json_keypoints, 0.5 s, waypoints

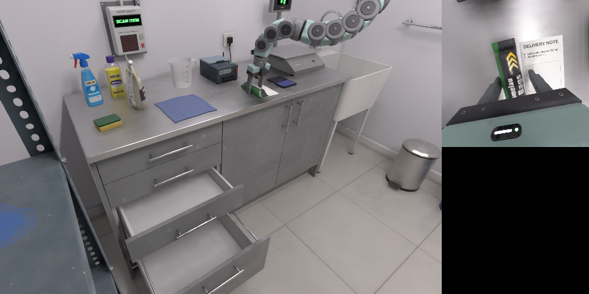R 494 317 934, 16 -1 -99, 0 -100 1, 68. Base. Camera -451 1181 1457, 67 -46 -58, -56 -83 2
{"arm": {"points": [474.0, 318.6, 1052.2, 493.4, 361.4, 933.3, 493.6, 273.4, 934.3]}, "base": [0.0, 0.0, 0.000]}

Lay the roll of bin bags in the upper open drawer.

{"arm": {"points": [473.6, 318.2, 1049.1, 493.5, 346.6, 930.6, 493.6, 288.6, 930.9]}}
